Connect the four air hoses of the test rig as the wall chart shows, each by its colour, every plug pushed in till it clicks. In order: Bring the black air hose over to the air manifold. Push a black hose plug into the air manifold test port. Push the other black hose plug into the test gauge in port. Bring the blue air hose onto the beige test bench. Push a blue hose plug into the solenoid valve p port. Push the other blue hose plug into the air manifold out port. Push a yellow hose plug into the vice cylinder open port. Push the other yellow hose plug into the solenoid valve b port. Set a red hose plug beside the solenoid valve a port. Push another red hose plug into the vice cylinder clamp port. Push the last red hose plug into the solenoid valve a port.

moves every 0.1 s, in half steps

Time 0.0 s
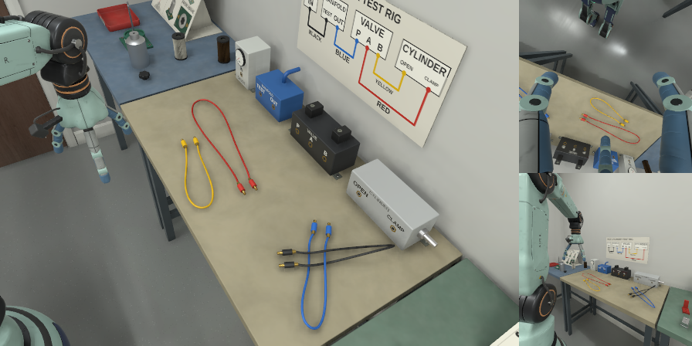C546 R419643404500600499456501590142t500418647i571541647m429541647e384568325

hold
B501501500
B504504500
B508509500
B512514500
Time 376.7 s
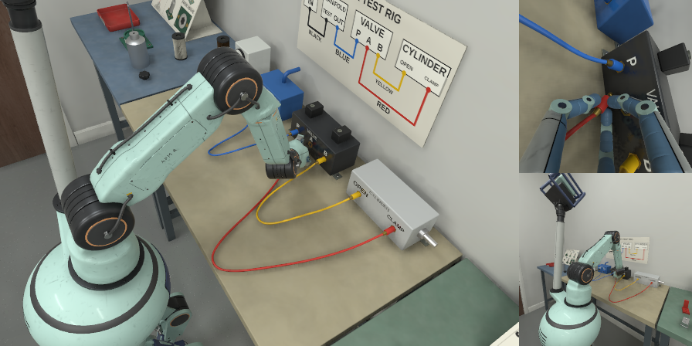C546 R536720489529551581591458493013t500484646i510506644m487509646e487608419

R496472499517506488500
R496470501516506486500
R497468503516506484500
R496466506516504484500
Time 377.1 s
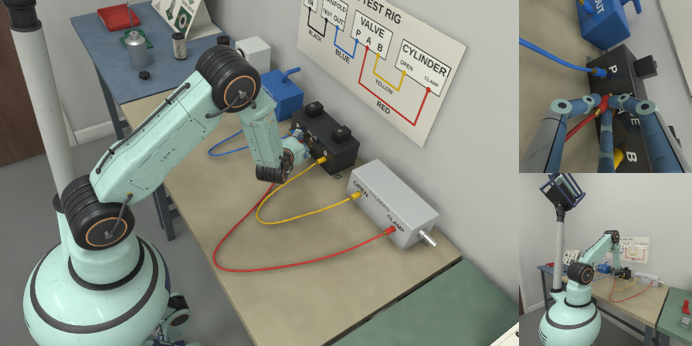C546 R535712489538537585585450484013t500484646i510506645m487509646e486607419

R491470516514500485500
R485474531513496483500
R479482543509494484500
R475492549504492488500
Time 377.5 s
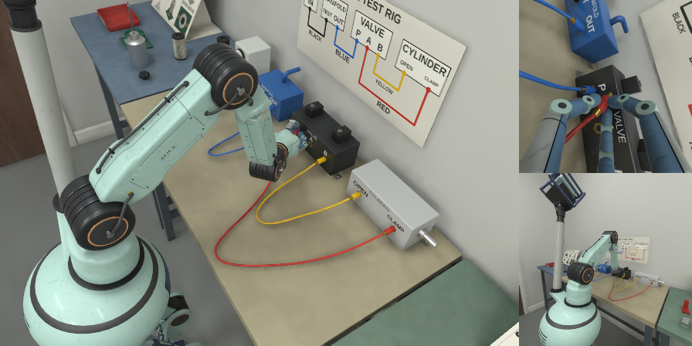C546 R532707497539526588579442482013t500484646i510506645m487509646e485608422

R475498549502492489500
R478500541501494489500
R484500527497500491500
R491500511494508489500
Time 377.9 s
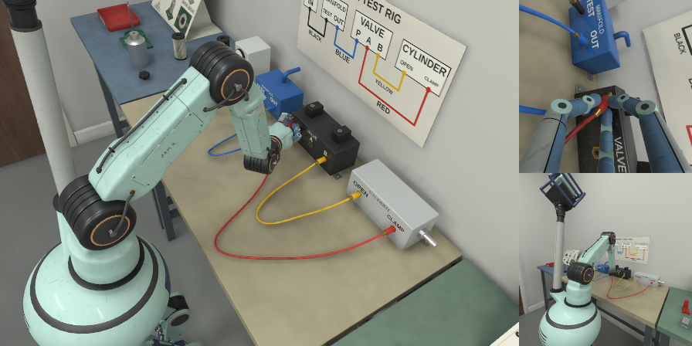C546 R528707504539524589575435485013t500484646i510506645m487509646e483610428

R499500496494514489500
R504500486492516490500
R506500481493518492500
R509500476493520492500
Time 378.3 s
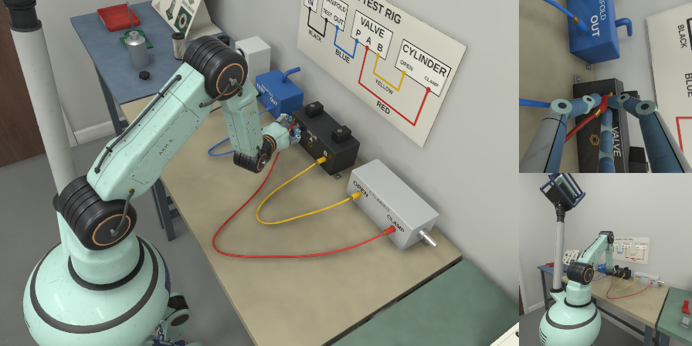C546 R529707501551525582568429479013t500484646i510506645m487509646e480608430

R510500475491522493500
R510500475492522494500
R510500475492520494500
R511502477490520495500
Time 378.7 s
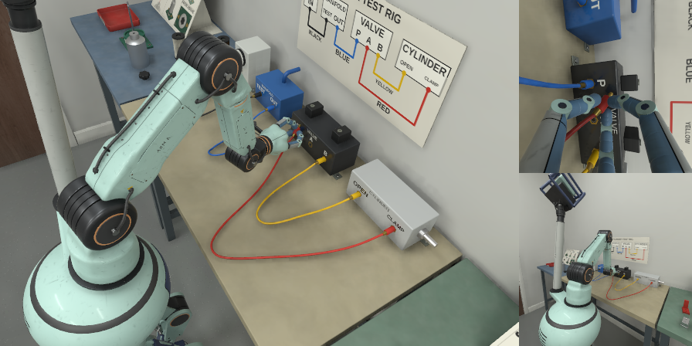C546 R532707495565528571561425475013t500484646i510506645m487509646e477606431

R510504480490520495500
R508504480490520495500
R508506480488520496500m501496499
R507506485487520498500
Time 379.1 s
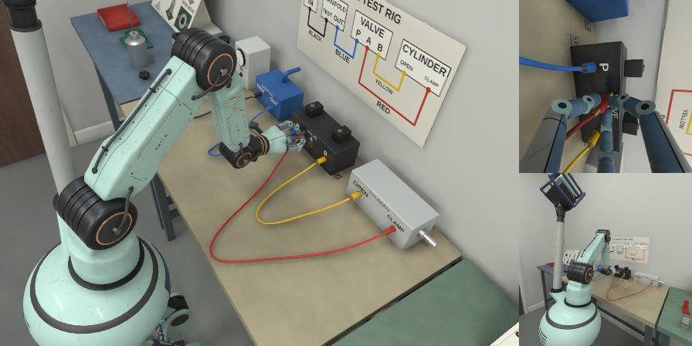C546 R534708490575531559554420473013t500484646i510506645m487509646e474605433

R506508487487520498500
R505510490487520498500t500504498i499499500m503496499
R504512492485518499500t500505498
R504512494485518501500i498498499m505496498
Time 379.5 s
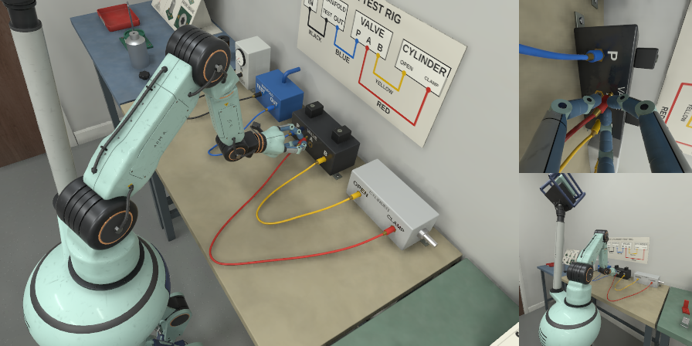C546 R536711488582536544549417475012t500485646i509506645m486509647e471605436

R504510494485518501500
R503510497484518503500t500503499i500499500m504496498
R502510499484518503500t500502499i501501501m503496498
R500510500487516505500
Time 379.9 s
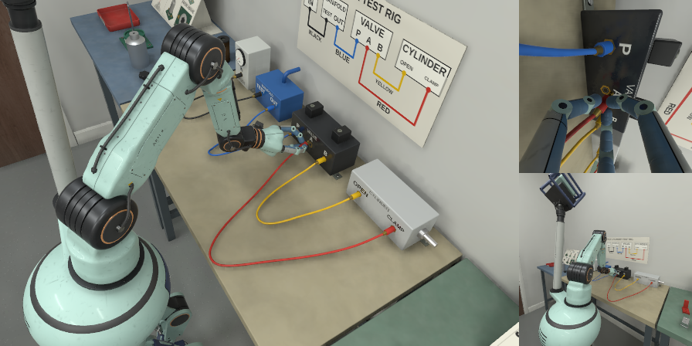C546 R537713487587541529548415478012t500485646i509505645m487510647e468606439

R501510502487516506500
R503510501487516506500
R501510502489514506500
R501508502491510505500
